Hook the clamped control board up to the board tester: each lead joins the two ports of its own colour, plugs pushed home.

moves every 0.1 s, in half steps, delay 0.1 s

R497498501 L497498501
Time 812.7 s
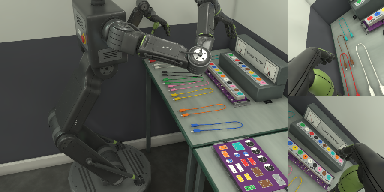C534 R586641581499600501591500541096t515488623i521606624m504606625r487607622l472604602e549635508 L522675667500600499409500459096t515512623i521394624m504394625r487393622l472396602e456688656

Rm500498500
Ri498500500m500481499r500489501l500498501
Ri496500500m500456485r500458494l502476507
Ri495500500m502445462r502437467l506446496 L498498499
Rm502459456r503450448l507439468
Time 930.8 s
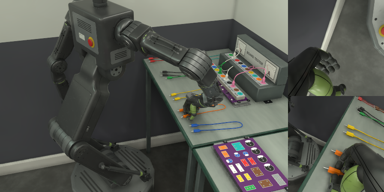C534 R547722531471595493476500597005t518531606i518558607m506543574r490540566l479539560e541621472 L369811602467565432506429430036t515479624i521428626m504427625r488427622l473425609e381687605

Rt502519490i503485490l501500497
Rt502517491m500500497r500500497
Rt502517492i503484491m500500497r500500497l501501498
Rm500500497l501501498
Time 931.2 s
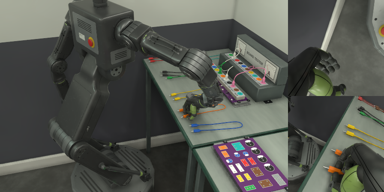C534 R547722530471595493476500597001t518535605i519557606m507543571r490540562l479539557e541621472 L369811602467565432506429430036t515479624i521428626m504427625r488427622l473425609e381687605

Rt502517491m500500497r500500497l500500498
Rm500500497l500500498
Rm500500497r500501497l500500498
R501498503
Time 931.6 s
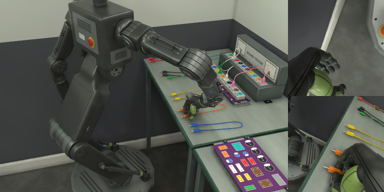C534 R547722530471595493476500597000t518535605i519557607m507544567r490540559l479540554e541620472 L369811602467565432506429430036t515479624i521428626m504427625r488427622l473425609e381687605

R501492503t502514493i503486492m500500497r500501498l500501498
R501484503t501512494i502488493m500501498r499501498
R507470507500502496500t501511494i503489493m500501498
R520454513499502490500t500506497i500493496r500501499l500501499
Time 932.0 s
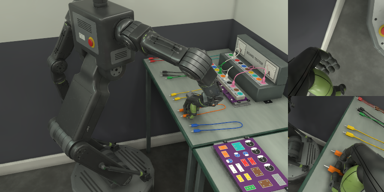C534 R547719530471596493476500597000t518535606i523557608m507544564r490542557l478541552e540618471 L369811602467565432506429430036t515479624i521428626m504427625r488427622l473425609e381687605

R535442520498504485500t501503498i494496498m500501499r500501499
R550436529500506478500
R558438535500508474500i498496498
R562442537499510468500i500496498r500501500
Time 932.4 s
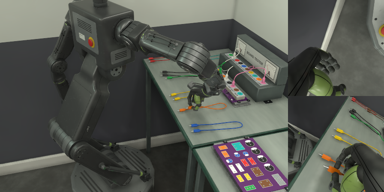C534 R556707535485599493480504598001t518535606i519557608m507545562r490543556l478542551e537611470 L368811602467565432506429430036t515479624i521428626m504427625r488427622l473425609e381687605

R564444538498510466500
R565444539499510464500t501503499
R565446539499510464500
R565446539499510464500i501497498
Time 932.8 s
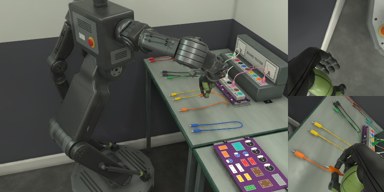C534 R569697541506600493488508599002t519535606i519557608m507545562r490543556l478542551e536608469 L369811602467565432506429430036t515479624i521428626m504427625r488427622l473425609e381687605

R562446540500510467500t500505499i501495498
R564446541501510465500
R567450540499510464500
R568454538499510464500
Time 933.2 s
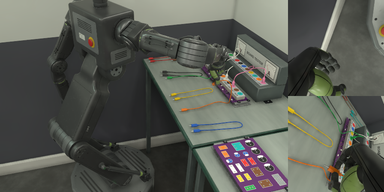C534 R586684550534594491499511599001t518535607i519557608m507545562r490543556l478542551e538611470 L369811602467565432506429430036t515479624i521428626m504427625r488427622l473425609e381687605

R571466541499510464500t501505497i501494496
R576482544499510464500t501506497i501493496
R580494546498512463500t501507496i502492495
R581498544498512463500t501509496i502491495
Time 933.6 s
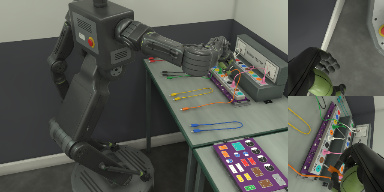C534 R602678559556582486509510599001t519535606i518557608m507545562r490543556l478542551e545624476 L369811602467565432506429430036t515479624i521428626m504427625r488427622l473425609e381687605

R580500546498510463500t501510495i502490494
R580500546499510464500
R580502546498510466500
R581502544496510465500e524564563
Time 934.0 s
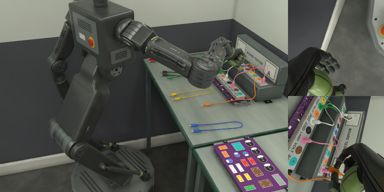C534 R621677568574564481520507598001t519535606i520557608m507545562r490543556l478542551e551640487 L369811602467565432506429430036t515479624i521428626m504427625r488427622l473425609e381687605

R581504544498508463500
R579508543496508465500
R567522536497508472500
R555532525497506479500
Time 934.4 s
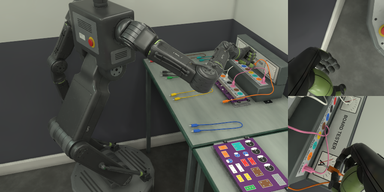C534 R639677577586544474528502596001t519535606i520557608m507545562r490543556l478542551e555653502 L369811602467565432506429430036t515479624i521428626m504427625r488427622l473425609e381687605

R541536517498502485500
R530532509499500490500
R516520505499500494500
Rt501506497i500493495
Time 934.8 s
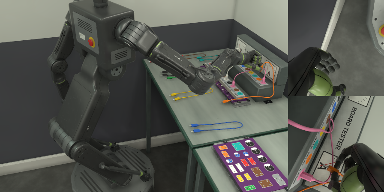C534 R647684580589535472531500595001t519535606i520557608m507545562r490543556l478542551e554659509 L369811602467565432506429430036t515479624i521428626m504427625r488427622l473425609e381687605

Rt501504498i500495497
hold
R500500500
Ri500495497
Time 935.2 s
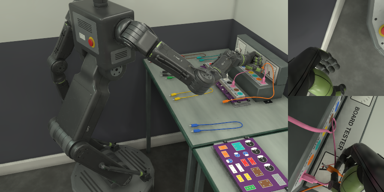C534 R647684580589534472530500595002t519534606i519557608m507545562r490543556l478542551e554659509 L369811602467565432506429430036t515479624i521428626m504427625r488427622l473425609e381687605

hold
R498502503498500499500t500506497i501494496m500500501
R498510503495500492500t500508497i501492496
R495516504491500487500t500508496
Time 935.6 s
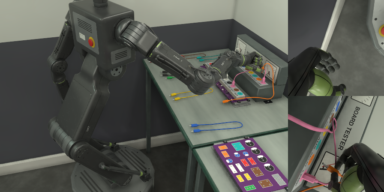C534 R648685580590533471531500595002t519534606i519556608m507545563r490543556l478542551e554660510 L369811602467565432506429430036t515479624i521428626m504427625r488427622l473425609e381687605

R495518504488500485500i502492496
R495518504490502486500t500509496m500500499
R495516504491500487500
R496510502494500491500
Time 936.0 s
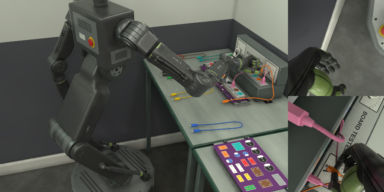C534 R647688581592522469531504595001t519534607i520556608m507545563r490543556l478542551e551665512 L369811602467565432506429430036t515479624i521428626m504427625r488427622l473425609e381687605

R498506503496500495500
hold
hold
hold
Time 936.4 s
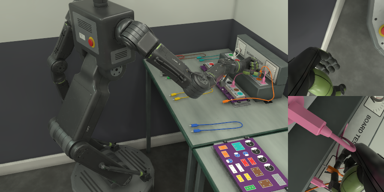C534 R647690581593518468531505595001t519535607i520557609m507545562r490543556l478542551e551666513 L369811602467565432506429430036t515479624i521428626m504427625r488427622l473425609e381687605

hold
R500496500
R501496498
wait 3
R497500501t500509495i501491494
R497502501504500500500t500510495i501490494
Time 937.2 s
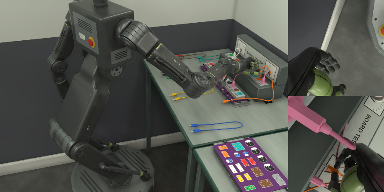C534 R647689581593518468531505595001t519535607i520557609m507545562r490543556l478542551e551666512 L369811602467565432506429430036t515479624i521428626m504427625r488427622l473425609e381687605

R499504502506500499500
R499506502
R499508502
R499506502
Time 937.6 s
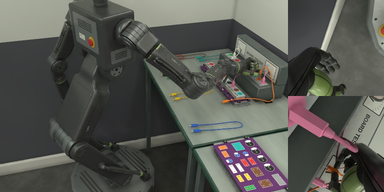C534 R647690581593518469531503595001t518535607i520556609m507545562r490543556l478542551e550667512 L369811602467565432506429430036t515479624i521428626m504427625r488427622l473425609e381687605

R499506502
R499508502t501511494i500489493
R499510502t502513493i501487492
Rt503515491i503485490
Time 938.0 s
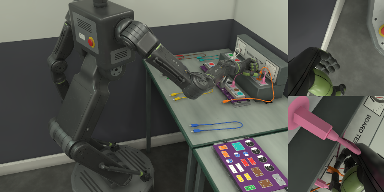C534 R646691581593518469531502595001t516535606i518557609m507545562r490543556l478542551e550667513 L368811602467565432506429430036t515479624i521428626m504427625r488427622l473425609e381687605

R499508502t503517490i504483489
Rt503519488i504482487
Rt504520488i505481487
R500508500
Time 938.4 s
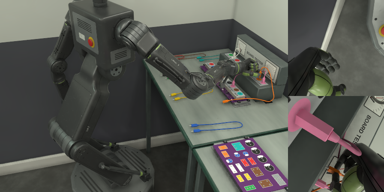C534 R646691581593518469531502595001t516535606i518557609m507545562r490543556l478542551e550667513 L368811602467565432506429430036t515479624i521428626m504427625r488427622l473425609e381687605

Ri504481486
R502504501
R502496501
R501490503
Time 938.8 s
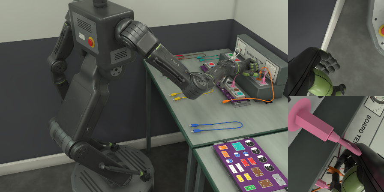C534 R646691581593518469531502595001t517535606i519557609m507545562r490543556l478542551e550667513 L368811602467565432506429430036t515479624i521428626m504427625r488427622l473425609e381687605

R501490503t503519489i504481487
Rt502514492i502485490r500500499
Rt502510495i502489493m500500499l500501499
hold
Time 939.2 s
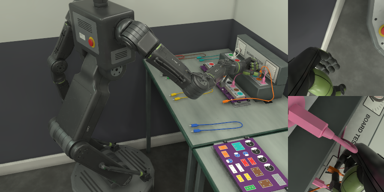C534 R647690581593518469531503595001t517535606i519557609m507545562r490543556l478542551e550667512 L369811602467565432506429430036t515479624i521428626m504427625r488427622l473425609e381687605

hold
R500498500502500501500t501510495i501490494m500500501l500499501
R500500500506500502500
R498502499507500500500
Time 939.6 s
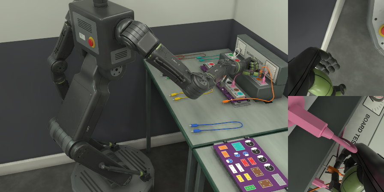C534 R647690581593519469531502595001t518535607i521557609m507545562r490543555l478542550e550667512 L369811602467565432506429430036t515479624i521428626m504427625r488427622l473425609e381687605

R498504499504500500500
R499504502
R501506503
R499508502
